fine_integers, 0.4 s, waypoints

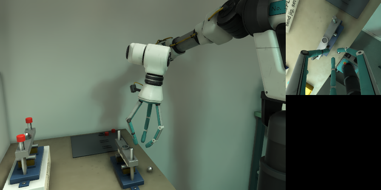R 338 -267 108, 17 -3 -98, -99 0 -17, 32, tips 0 -22 199, 20 11 199, -20 11 199. Base. Camera 582 363 416, -36 -91 -21, -93 36 0
33755,-26709,10776,-21435,21472,-2201,3161,0,-2172,19919,1987,1072,19950,-1965,1058,19907,0,0,0

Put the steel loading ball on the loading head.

33051,-26351,9437,-21426,21467,-2192,3154,0,-2096,19904,1913,1076,19945,-2030,1072,19903,-2,-1,0
